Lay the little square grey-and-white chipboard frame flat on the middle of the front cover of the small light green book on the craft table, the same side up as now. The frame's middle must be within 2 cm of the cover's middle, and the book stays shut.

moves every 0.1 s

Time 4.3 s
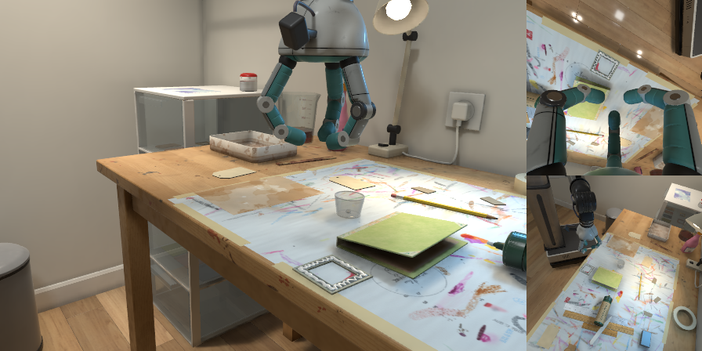C516 R513527362500600500442500581030t500477633i520512633m480511633e488466365

R500529500e499522501
R500529500e499522501
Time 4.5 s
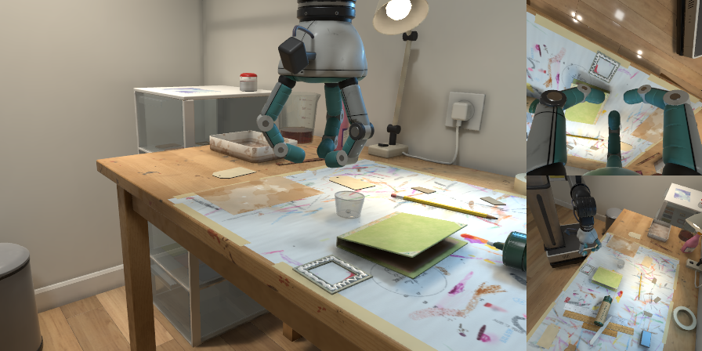C516 R513532362500600500442500581030t500477633i520512633m480511633e488471365

R500528500e499522501
R500528500e499522501
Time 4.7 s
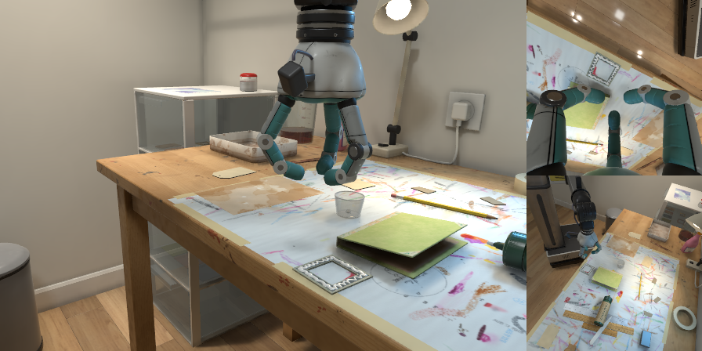C516 R513537362500600500442500581030t500477633i520512633m480511633e488476365

R500528500e499522501
R500527500e499522501
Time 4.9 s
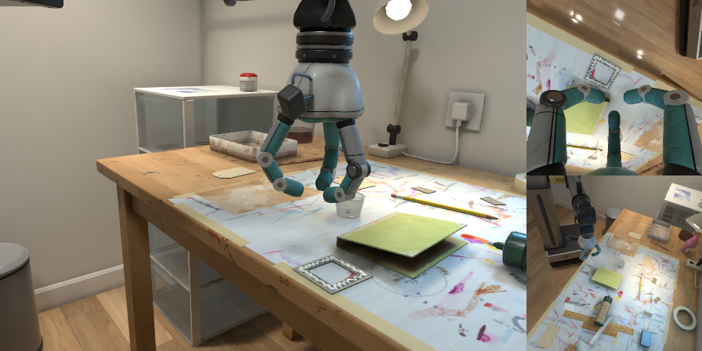C516 R513542362500600500442500581030t500477633i520512633m480511633e488481365

R500522500e499522501
R499515500e499515501
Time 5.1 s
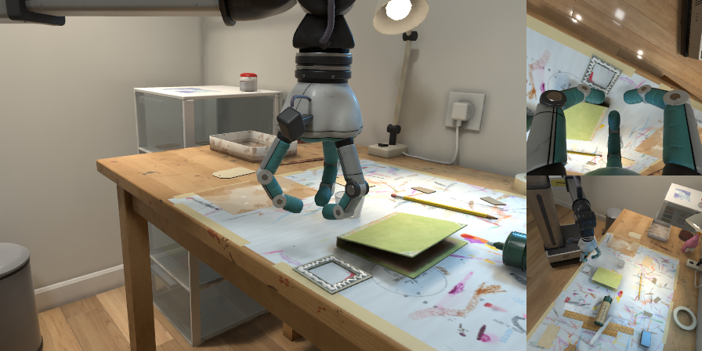C516 R513547362500600500442500581030t500477633i520512633m480511633e488486365

hold
R500500500
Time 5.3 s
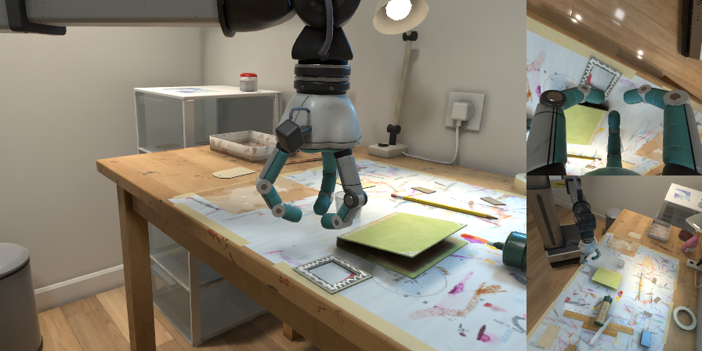C516 R513549362500600500442500581030t500477633i520512633m480511633e488487365

hold
hold
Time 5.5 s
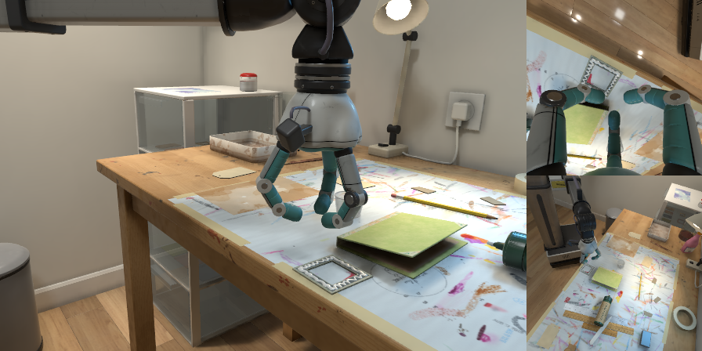C516 R513549362500600500442500581030t500477633i520512633m480511633e488487365

R500500501
R501500502
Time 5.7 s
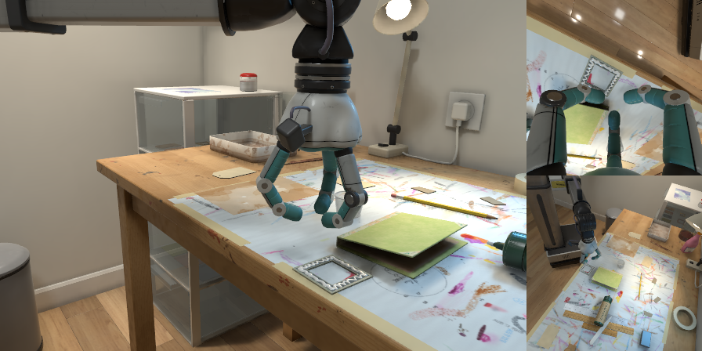C516 R513549362500600500442500581030t500477633i520512633m480511633e488487365

R502500504500499500500
R502500503
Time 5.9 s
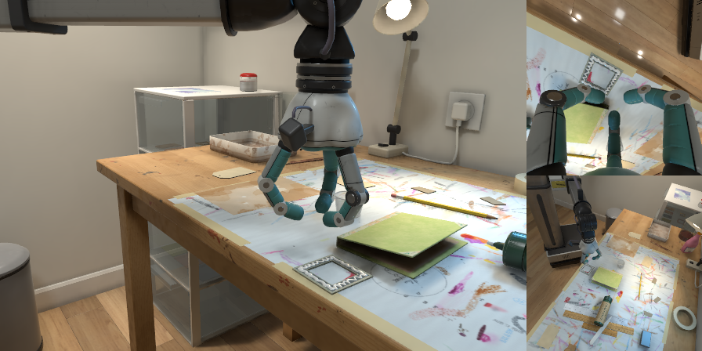C516 R514549363500600500441500581030t500477633i520512633m480511633e488487366

R501500502
hold
hold
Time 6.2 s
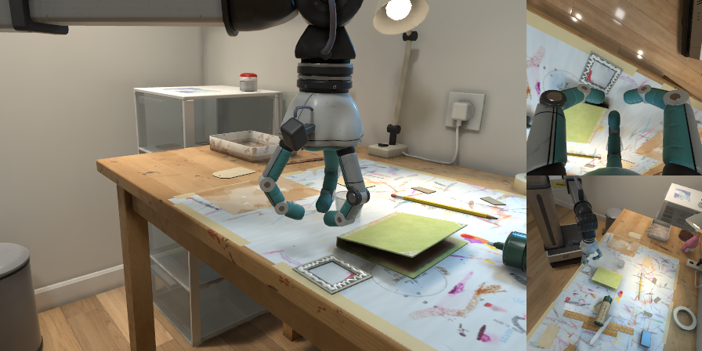C516 R514549363500600500441500581030t500477633i520512633m480511633e489487366

hold
R500502500
R500509500e500509500
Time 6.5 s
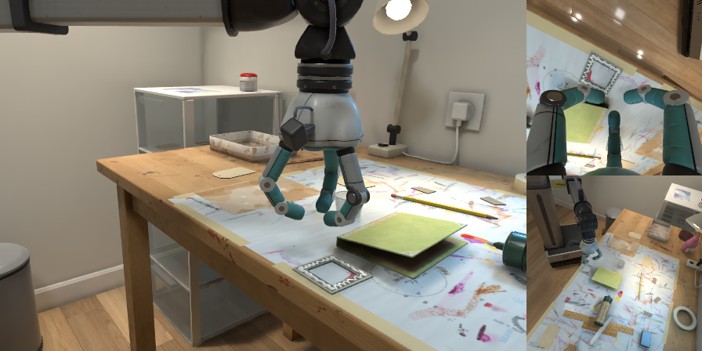C516 R514549363500600500441500581030t500477633i520512633m480511633e489487366

R500518500e500517500
R500524500e500522500
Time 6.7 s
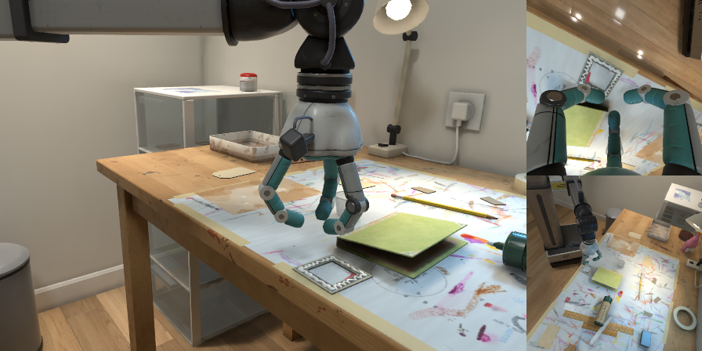C516 R514553363500600500441500581030t500477633i520512633m480511633e489491366

R500527500e500523500
R500526500e500522500
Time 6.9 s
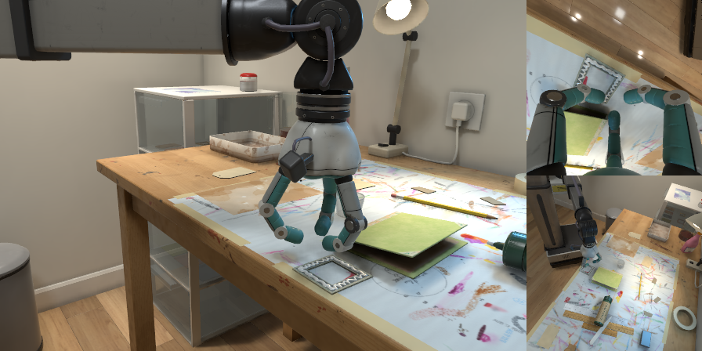C516 R514558363500600500441500581030t500477633i520512633m480511633e489496366

R500523500e500522500
R500515500e500516500
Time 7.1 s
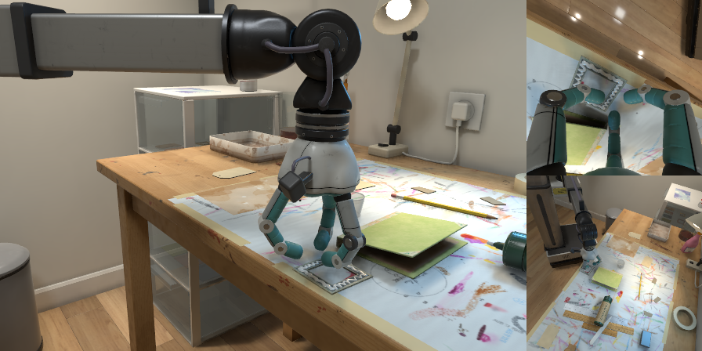C516 R514563363500600500441500581030t500477633i520512633m480511633e489501366

hold
hold
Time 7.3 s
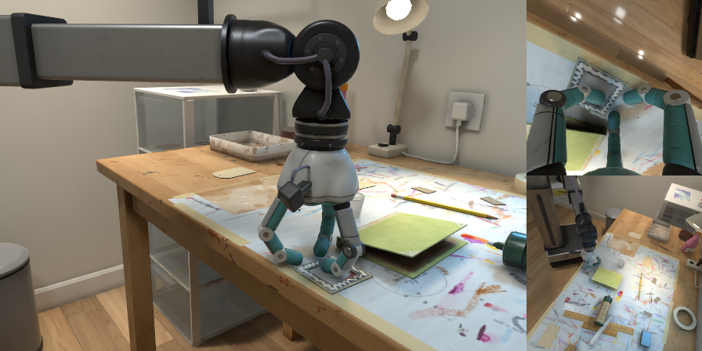C516 R514564363500600500441500581029t500478632i519511632m480511632e489503366

Ri501500501
R500496500t500499501e500496500
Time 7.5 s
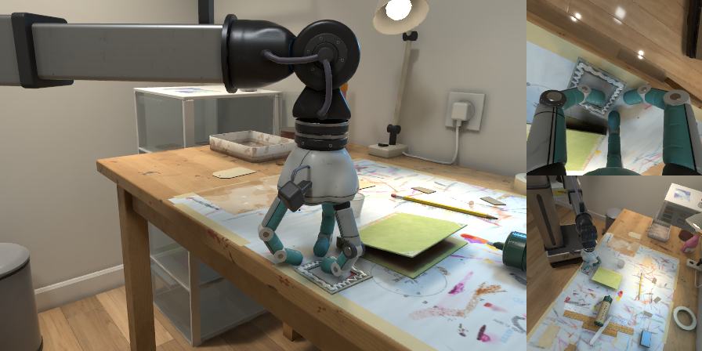C516 R514564363500600500441500581029t500478632i519511632m480511632e489502366

R500488500e500488500
R500479500e500481500
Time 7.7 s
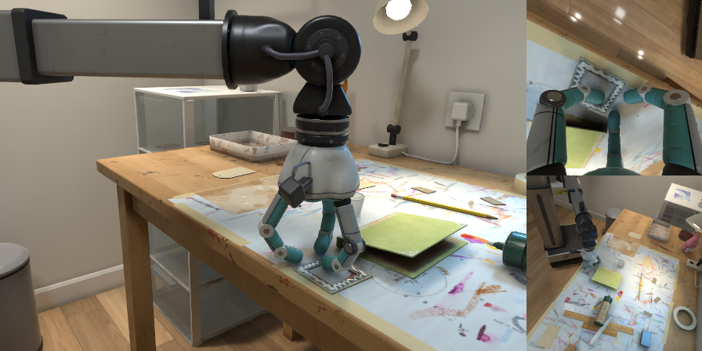C516 R514562363500600500441500581030t500477633i520511632m480511632e489500366

R500474500e500477500
R500473500e500477500
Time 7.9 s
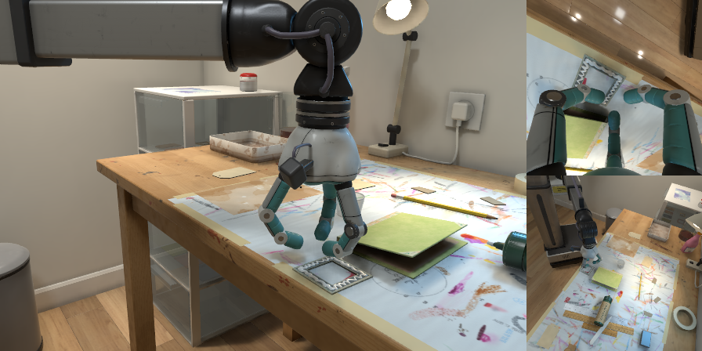C516 R514557363500600500441500581030t500477633i520511633m480511632e489495366

R500474500e499478500
R500480500e499480500
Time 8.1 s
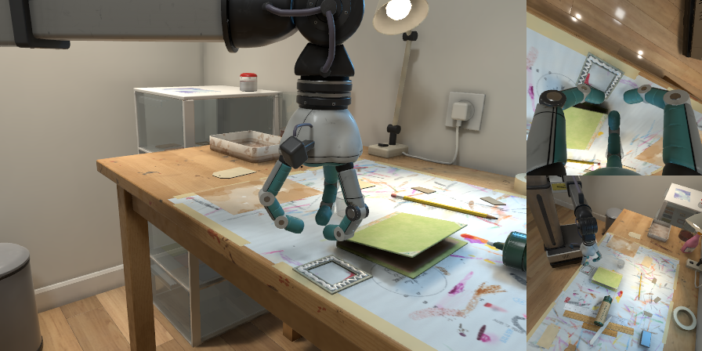C516 R514552363500600500441500581030t500477633i520511633m480511632e489490366

R500489500e499489500
hold
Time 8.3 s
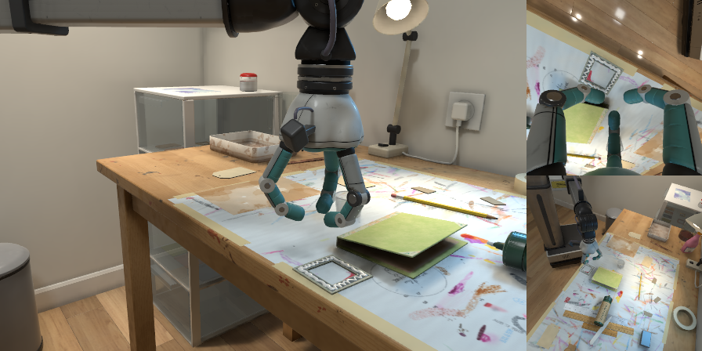C516 R514549363500600500441500581030t500477633i520511633m480511632e489487366

hold
hold
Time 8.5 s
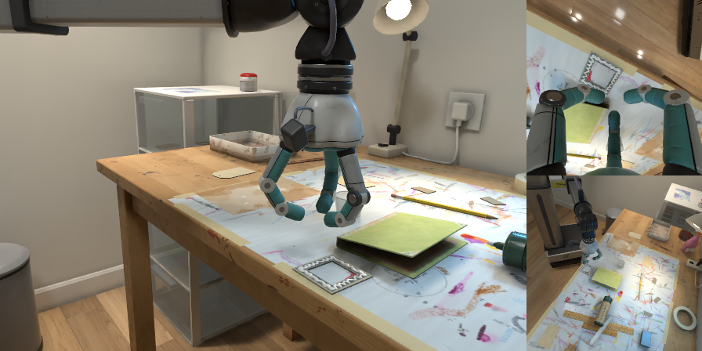C516 R514549363500600500441500581030t500477633i520511633m480511632e489487366

hold
R500502500
R500508500e499508501
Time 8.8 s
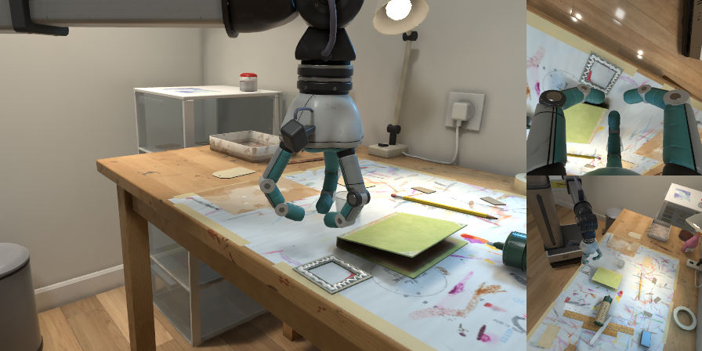C516 R514549363500600500441500581030t500477633i520511633m480511632e489488366

R500516500e499516501
R500523500e499521501
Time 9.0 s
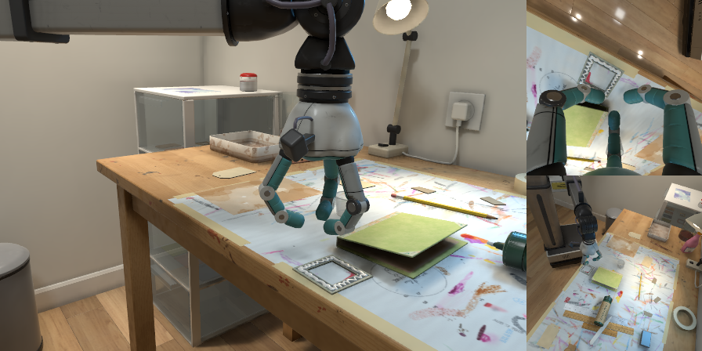C516 R514552363500600500441500581030t500477633i520511633m480511632e489491366

R500527500e499523500
R500527500e499523500
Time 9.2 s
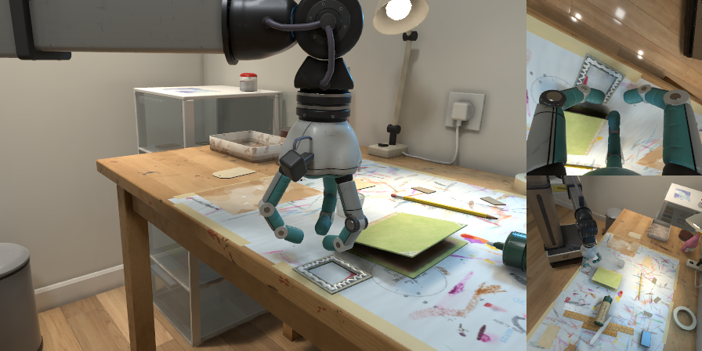C516 R514558363500600500441500581030t500477633i520511633m480511632e489496366

R500523500e499522500
R500516500e499516500
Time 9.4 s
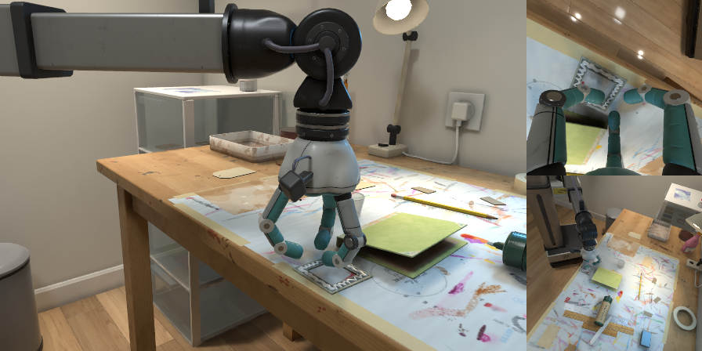C516 R514563363500600500441500581030t500477633i520511633m480511632e489501366

hold
Rt500500501
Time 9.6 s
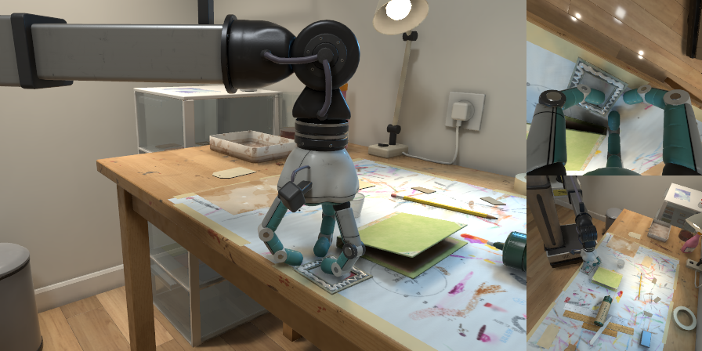C516 R514564363500600500441500581030t500477632i520511632m480511632e489503366

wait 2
Ri500500501m500500501
Rt500504501i497498501m503498501
